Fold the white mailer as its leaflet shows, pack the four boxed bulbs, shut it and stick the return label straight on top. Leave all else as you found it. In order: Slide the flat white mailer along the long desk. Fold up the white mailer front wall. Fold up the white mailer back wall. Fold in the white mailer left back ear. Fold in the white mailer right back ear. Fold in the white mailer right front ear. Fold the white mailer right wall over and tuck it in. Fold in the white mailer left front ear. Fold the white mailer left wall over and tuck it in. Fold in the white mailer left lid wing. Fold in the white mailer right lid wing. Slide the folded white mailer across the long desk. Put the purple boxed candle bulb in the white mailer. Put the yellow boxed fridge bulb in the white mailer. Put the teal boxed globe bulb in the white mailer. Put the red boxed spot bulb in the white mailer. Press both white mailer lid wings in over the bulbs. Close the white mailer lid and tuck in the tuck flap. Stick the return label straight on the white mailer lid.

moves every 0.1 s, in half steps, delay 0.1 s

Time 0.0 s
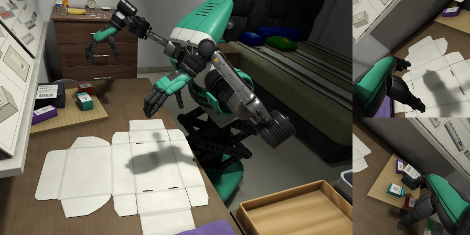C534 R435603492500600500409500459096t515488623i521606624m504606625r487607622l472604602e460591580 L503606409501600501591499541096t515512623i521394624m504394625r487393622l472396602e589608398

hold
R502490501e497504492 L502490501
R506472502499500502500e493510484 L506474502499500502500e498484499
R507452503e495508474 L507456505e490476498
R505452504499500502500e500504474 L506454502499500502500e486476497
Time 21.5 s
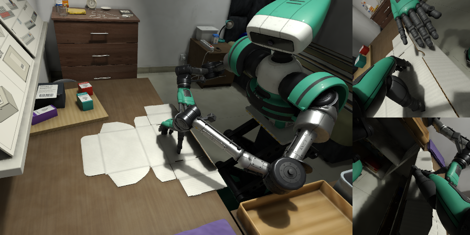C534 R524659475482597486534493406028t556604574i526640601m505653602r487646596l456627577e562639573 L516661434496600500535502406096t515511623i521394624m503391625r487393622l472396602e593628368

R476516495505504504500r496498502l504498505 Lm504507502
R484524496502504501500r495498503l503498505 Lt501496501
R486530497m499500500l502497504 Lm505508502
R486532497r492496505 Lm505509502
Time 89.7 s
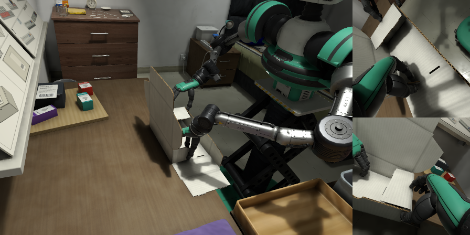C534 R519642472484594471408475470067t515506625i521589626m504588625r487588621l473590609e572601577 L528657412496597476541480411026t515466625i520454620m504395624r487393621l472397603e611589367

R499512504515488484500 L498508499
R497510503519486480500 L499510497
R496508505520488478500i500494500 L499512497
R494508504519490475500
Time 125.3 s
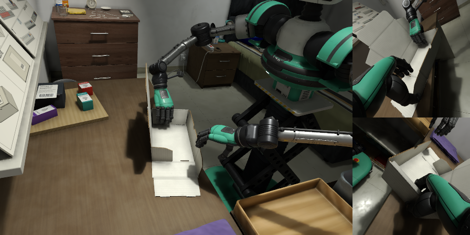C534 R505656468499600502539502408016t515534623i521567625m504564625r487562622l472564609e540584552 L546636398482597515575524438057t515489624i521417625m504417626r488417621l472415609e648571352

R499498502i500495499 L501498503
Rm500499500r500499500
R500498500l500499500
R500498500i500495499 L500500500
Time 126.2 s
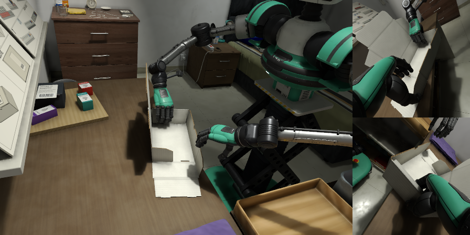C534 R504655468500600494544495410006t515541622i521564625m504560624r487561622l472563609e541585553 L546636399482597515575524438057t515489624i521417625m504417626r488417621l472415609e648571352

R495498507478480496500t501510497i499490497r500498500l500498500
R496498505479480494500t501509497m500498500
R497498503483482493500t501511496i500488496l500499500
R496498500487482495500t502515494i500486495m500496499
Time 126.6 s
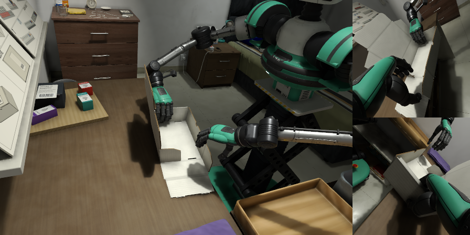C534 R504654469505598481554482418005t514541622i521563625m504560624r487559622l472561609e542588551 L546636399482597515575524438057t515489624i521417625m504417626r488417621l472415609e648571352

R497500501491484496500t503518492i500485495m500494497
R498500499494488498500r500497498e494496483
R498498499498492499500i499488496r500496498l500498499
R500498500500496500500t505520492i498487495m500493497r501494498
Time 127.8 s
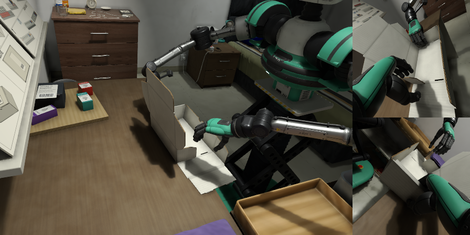C534 R503655468503599490557490418003t514541623i521561625m504559624r488558622l472560608e540586548 L543636415480598510581522446049t515484624i521421625m504420625r488419621l472417609e642574353

R498502495521512506500t504519491i499486495 L474494597496476500500
R499504493520512508500r500498499 L473496599495476502500t500503500i500499500
R500502494513508505500t504520491i500487495m500493497r500499499 L471496600495478502500
R501500498506504502500t504522490i500486495r500498499 L471498600495478502500
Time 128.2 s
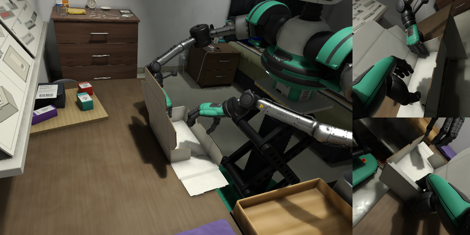C534 R503656467499600502551502414004t514540623i521560624m504558623r487557621l472560608e539584547 L537635437479598504589521460051t515486624i521420625m504420625r488419621l472417609e626588360

L469502600494478500500
L467504599494480500500
L467506599496482500500
L468508597496482500500
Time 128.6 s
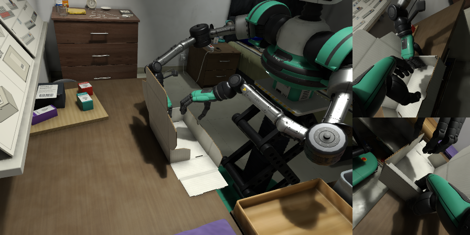C534 R502656467499600502551502414004t514540623i521560624m504558623r487557621l472560608e539584547 L530636456479598498594519471051t515486624i521420625m504420625r488419621l472417609e608601377

L474518580496486500500
L482528555497492501500e467518556
L491524527
hold
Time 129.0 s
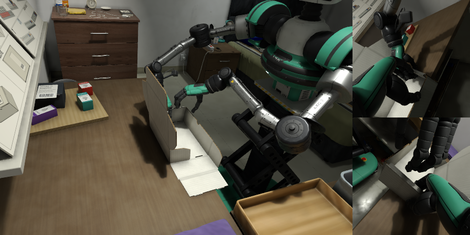C534 R502656467499600502551502414004t514540623i521560624m504558623r487557621l472560608e539584547 L526641468479598494596519477051t515486624i521420625m504420625r488419621l472417609e600606390

L500502500500500500500
hold
Rt505521491i499488495r500499500
Rt504515494i499491497m500494498 L501510498
Rt503511496i500493497m500495498r501500500l500501501 L501522496
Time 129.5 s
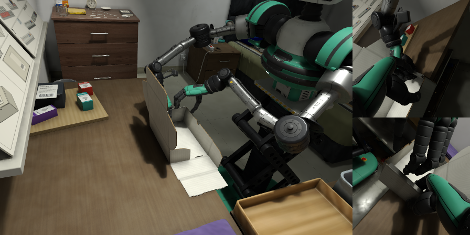C534 R502656467499600502551502414004t514540623i521560624m504558623r487557621l472560608e539584547 L526641468479598494596519477051t515486624i521420625m504420625r488419621l472417609e600606390

Rt503509497i500494498m501496499 L501528496
Rt503509497m501497499 L500528496
Rt503510497r500499500l500499500 L500536494
Rt503511496 L501544492
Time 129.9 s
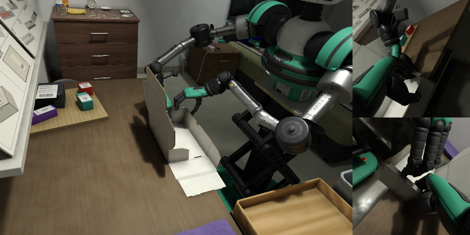C534 R503656467498600502550503414005t514539624i521560624m504558624r488557621l472561609e539584547 L526644468476597496595522477052t515487624i520419624m504420625r488419621l472417609e602607390

L501544492i502501501
hold
Rt503510497i500495499l500499500 Li502503502
Li502504502
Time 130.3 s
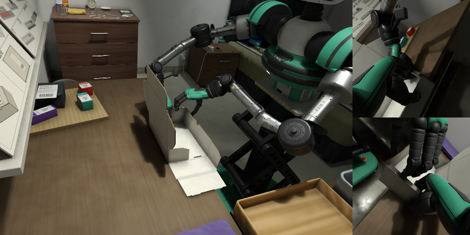C534 R503656467498600502550503414005t514539624i521560625m504558624r488556621l472560609e539584547 L526645468474596496594525477054t515487624i520416624m504420625r488419621l472417609e603608390

L499538491i502505502
Rl500499500 Li502507502
Li501508501
Li501509501
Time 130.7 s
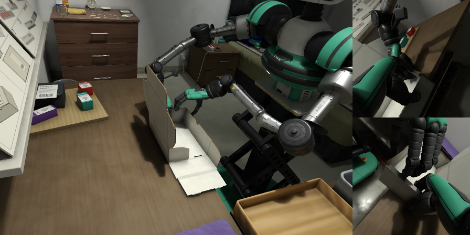C534 R503656467498600502550503414005t514538624i521560625m504558624r488556621l472559609e539584547 L526645468473596497594525477054t515487624i521415626m504420625r488419621l472417609e603608389

Rt503509498i500496499l500499500 Li501510501
Rt501504499i500498499m500499499 Li501511501
Rt500499500i500501500m500501500r500501500l500501500
Rl500502500 Li500512500
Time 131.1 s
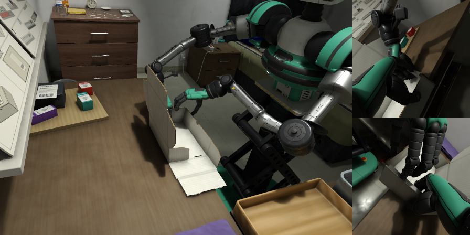C534 R503655467498600502550502414006t514538624i521560625m504558624r488556621l472558609e539584547 L526644468473596497594525477054t515487624i522416626m504420625r488419621l472417609e603608389

Rt500499499i500502500m500502500r500503500l500503500 Li500512500
Rt500498499i500503500m500503500r500503500l500503500 Li500513499
Rt500495500i500505500m500505500r500506500l500506500 Li500513499
Rt501488500i500509500m500510501r500510500l500509500 Li501514499
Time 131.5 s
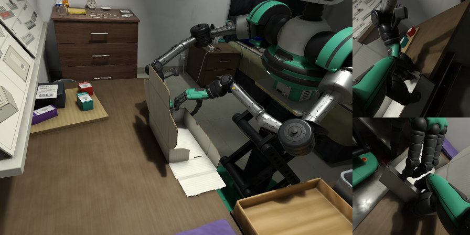C534 R503655467499600502551502414011t514535624i521563625m504561624r488559621l472561609e539584547 L526644468473596497594525477053t515487624i521417626m504420625r488419621l472417609e603608389

Ri500507500m500508501r500510500l500509500
Rt501493500i500503500m500505501l500507500 Li501514499
Li500515499
hold
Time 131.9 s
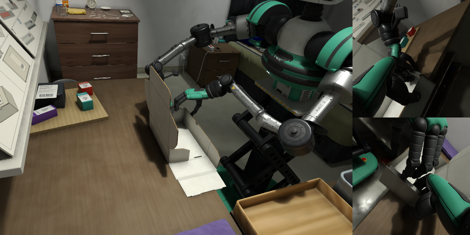C534 R503655467499600502551502414030t515524624i521570625m504569625r488570621l472571609e539584547 L526644468473596497594525477053t515487624i521417625m504420625r488419621l472417609e603608389

Li500516499
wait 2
Li500516499
Li500517499
L500530494
L500518496
L500504496i500518499
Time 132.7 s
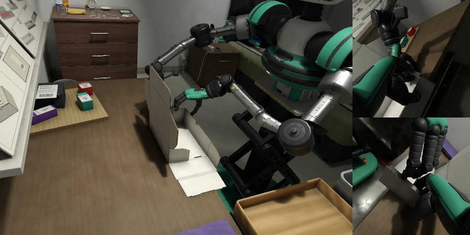C534 R503655467499600502551502414030t515524624i521569625m504569625r488570621l472572609e539584547 L526644468475597496594524477052t515487624i521419625m504420625r488419621l472417609e602608390

L501492496
L502476494e484484498
L505460493i500505499
L504466495i500491501
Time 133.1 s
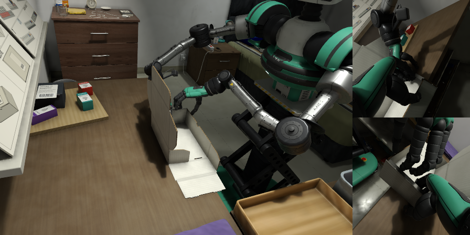C534 R502655467499600502551502414030t515524624i521569625m504569625r488570621l472572609e539584547 L526639467479598495595520478044t515487624i521435624m504420625r488419621l472417609e600605389

L501486498i500486501
Li500487501
hold
hold
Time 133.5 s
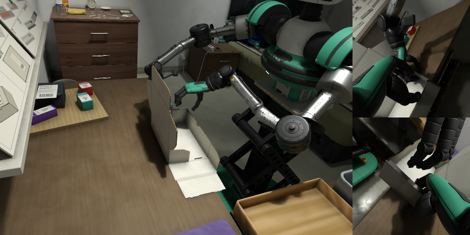C534 R502655467499600502551502414030t515524624i521569625m504569625r488570621l472572609e539584547 L526637467479598494596519477051t515487624i521421626m504420625r488419621l472417609e600605389

hold
hold
R502502501
hold
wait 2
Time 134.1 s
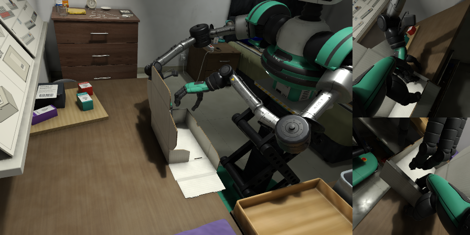C534 R503656467499600502551502414030t515524624i521569625m504569625r488570621l472572609e539584547 L526637467479598494596519477052t515487624i521420626m504420625r488419621l472417609e599605389

R508500501503506503500 L513496456502510501500t500503500i500497500m500497500r500498500l500498500
R519502501505512504500 L526494413503518499500
R524502499504516506500 L533494395504522500500t500502500e578456397
R526502500504516506500 L533494397504522500500e584444404
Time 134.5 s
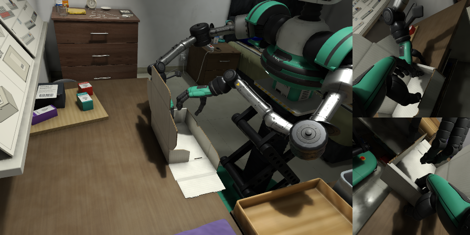C534 R506656468496600505544506410030t515524624i521569625m504569625r488570621l472572609e540583551 L530636452479598498593520468057t515489624i521417626m504417625r488417621l472415609e610600374

R523500503504516506500 L531496396504522500500e587438416
R520502504502514505500 L530500398504522500500
R514508501501508503500 L528504397505524498500
R506510500 L526506396505524498500
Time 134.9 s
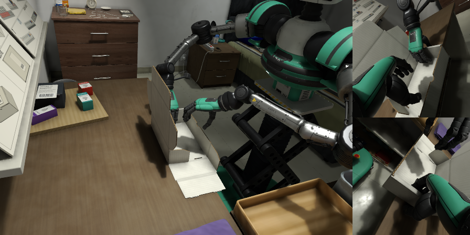C534 R510657468493599507535509407030t515524624i521569625m504569625r488570621l472572609e541582555 L537636431479598505586521453057t515489624i521417626m504417625r488417621l472415609e629586358

R501512498 L527508395505522498500
R500512500 L526508396505520498500
R499510502i500502501 L522508397504520500500
R499510504 L521508399504520500500e545480494
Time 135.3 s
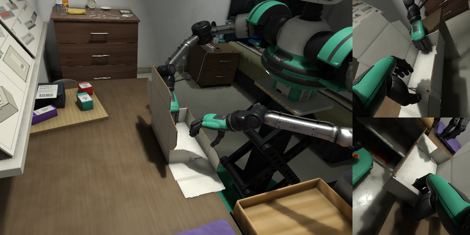C534 R510658468493600507535509407029t515524624i521567624m504569625r488570621l472572609e541582555 L543637405481597512576523439057t515489624i521417626m504417625r488417621l472415609e642574353

Ri500504501 L521520405503518497500
Ri500504502 L522536418501516496500
Ri500505502 L513562458497508492500
L505586498492498488500
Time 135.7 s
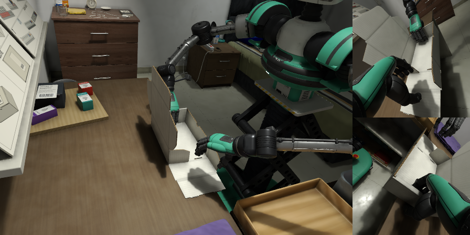C534 R510658468494600507535508407029t515524624i521567625m504569625r488570621l472572609e541583555 L547645392485598514572521433057t515489624i521417626m504417625r488417621l472415609e646575353

Ri500506501 L502564512
Ri500507501 L500524506496498499500
hold
Ri500507501
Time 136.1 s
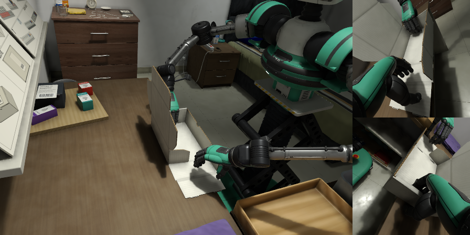C534 R510658468494600506535508407030t515524624i521568625m504569625r488570621l472572609e541583555 L548654393488599510573516434057t515489624i521417626m504417625r488417621l472415609e644577353

Ri500507501 L501500503
Ri500508502 L519506516499490497500
L542512534499476497500
L551510544500472500500
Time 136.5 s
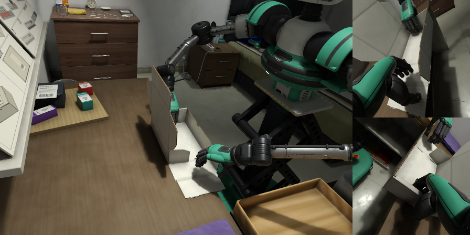C534 R510658468494600506535508407030t515524624i521568625m504569625r488570621l472572609e541583555 L552655397488599508579515440057t515489624i521417626m504417625r488417621l472415609e647575353

Ri500509502 L531508558500482500500
L502510565499496497500
Ri501509501 L471508555496514494500
L454506540494530493500
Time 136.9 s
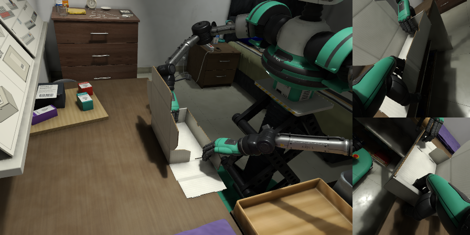C534 R510658468494600506535508407030t515524624i521568626m504569625r488570621l472572609e541583555 L554657409489599507581513443057t515489624i521417626m504417625r488417621l472415609e645579354

Ri500510501 L445502519494546493500
L442498505497556492500
L437494512499552493500e409518524
L435494528501544492500t499499500e403520532
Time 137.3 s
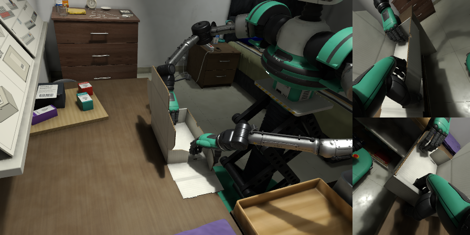C534 R510658468493600507535508407031t515524624i521570625m504569625r488570621l472572609e541582555 L542657413497600507556507417058t516490624i521417626m504417625r488417621l472415609e627584357

L442496543502532490500e409520539
L452500554503520488500e424518540
Ri501508501 L470500559505508487500t499498500e440514536
L484504561505500487500t499498500e458512529
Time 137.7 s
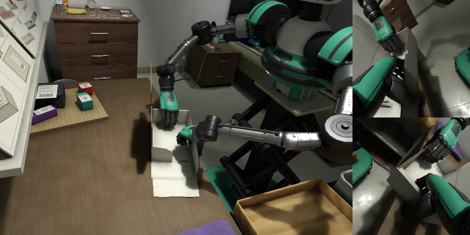C534 R509658468493600506535508407031t515524624i520571625m504569625r488570621l472572609e541582555 L533657426509599510542505409058t516490624i521417626m504417625r488417621l472415609e610587366

Ri502507501 L498504553504494489500e475508518
L507504548506490490500t498498500
L515504543506488491500
L520504536504488495500t500499500
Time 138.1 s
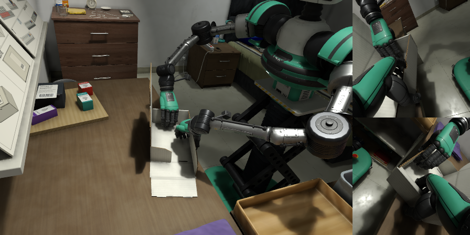C534 R509658468494600506534508406031t515524624i521571625m504569625r488570621l472572609e541582555 L534657435514598514548506413057t514489624i520417626m504417625r488417621l472415609e607589369

Ri501506502 L504492500503494503500
L485480462506500513500
L480474442509496521500
Ri500505501 L488474437511490522500
